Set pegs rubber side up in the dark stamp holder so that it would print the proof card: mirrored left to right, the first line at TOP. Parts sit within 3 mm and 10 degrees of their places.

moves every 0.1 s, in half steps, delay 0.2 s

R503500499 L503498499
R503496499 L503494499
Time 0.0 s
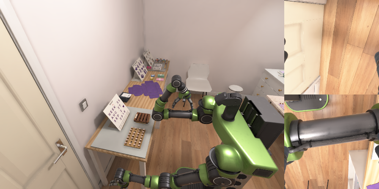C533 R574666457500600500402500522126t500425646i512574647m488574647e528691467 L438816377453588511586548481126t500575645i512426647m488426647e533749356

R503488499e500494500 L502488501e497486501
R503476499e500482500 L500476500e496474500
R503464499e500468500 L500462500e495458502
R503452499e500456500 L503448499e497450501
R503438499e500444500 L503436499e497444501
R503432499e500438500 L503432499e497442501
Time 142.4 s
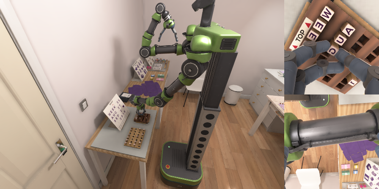C533 R552557547500600500402500522126t500425646i512574647m488574647e506582556 L489740519499600502596501527000t500513645i512489645m488511629e535651463

Lt500503500i500497499
Lt500505500
Lt500505500
Lt500501500i500495501
Lt500499500i500498502
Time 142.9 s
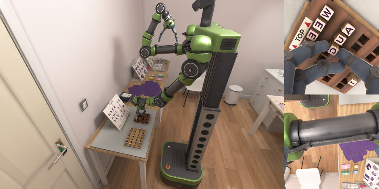C533 R552557547500600500402500522126t500425646i512574647m488574647e506582556 L489741519499600502596501527001t500517645i512487644m488512628e535651463

Lt500498500i500500501
Li500502501
Li500501501
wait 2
L503492499
L503482499
L503472499
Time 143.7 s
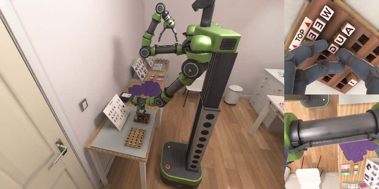C533 R552557547500600500402500522126t500425646i512574647m488574647e506582556 L489740519499600502596501527001t500516645i512486646m488512628e535651463

L502466496
L505470478500502500500
L507476452499502502500
L514484410500504504500
L517488373501504507500
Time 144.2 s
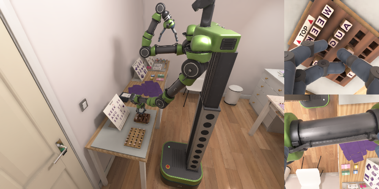C533 R552557547500600500402500522126t500425646i512574647m488574647e506582556 L489735516498600502597501526001t500516645i512486646m488512628e538653459

L521494346500506509500
L524500334502506510500
L525512330502506510500
L526522335502506510500
L521526362500506509500
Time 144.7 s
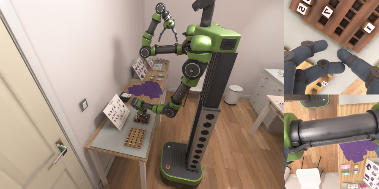C533 R553557547500600500402500522126t500425646i512574647m488574647e506582556 L493734489493600503597506523001t500516645i512486646m488512628e554663442

L517526396
L510518438
L506510467
hold
hold
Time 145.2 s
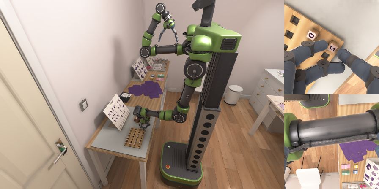C533 R552557547500600500402500522126t500425646i512574647m488574647e506582556 L496739470489599504597510520001t500516645i512486646m488512628e564665434

hold
hold
L503510499
L503522499
L501528498
L500526500
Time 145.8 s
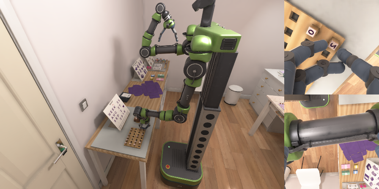C533 R552557547500600500402500522126t500425646i512574647m488574647e506582556 L496740469489599503597510520001t500516645i512486646m488512628e564665434

L500516500
hold
hold
hold
Lt500496501i500505500
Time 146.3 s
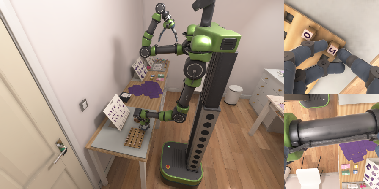C533 R552557547500600500402500522126t500425646i512574647m488574647e506582556 L496744469489599503597510520001t500516645i512486646m488512628e564665435

Lt500493499i500507498
Lt500492498i500507497
Lt500491496i500507497
Lt500490496i500507497
hold
hold
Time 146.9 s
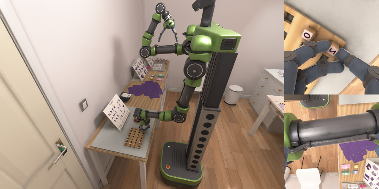C533 R552557547500600500402500522126t500425646i512574647m488574647e506582556 L496744469489599503597510520000t500513645i512489645m488510629e564665435

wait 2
L501492498
L501484498
L503472499
L503462499501500503500
L505458498503500506500
L506458501503500511500
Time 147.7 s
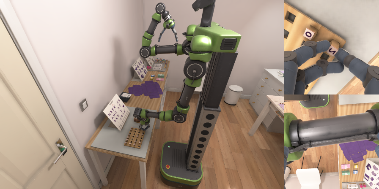C533 R552557547500600500402500522126t500425646i512574647m488574647e506582556 L496741469489599503597510520000t500513645i512489645m488510629e564665434

L503462515504500509500
L496468537503498504500
L486476574497498496500
L475482607496496491500
L472488630496494491500
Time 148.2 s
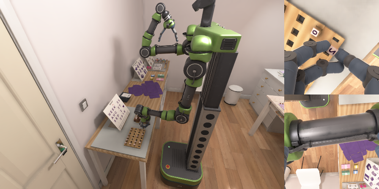C533 R553557547500600500402500522126t500425646i512574647m488574647e506582556 L495733474485599505597514521000t500513645i512489645m488510629e566665434

L473494637
L476500639499494497500
L478504635500494500500
L482506615
L486506586502496501500
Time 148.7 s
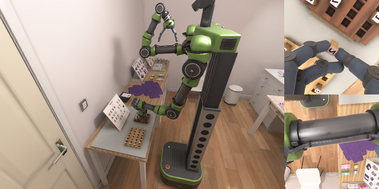C533 R552557547500600500402500522126t500425646i512574647m488574647e506582556 L490732497489599502596511524000t500513645i512489645m488510629e550661447

L492504550
L496502525
hold
hold
hold
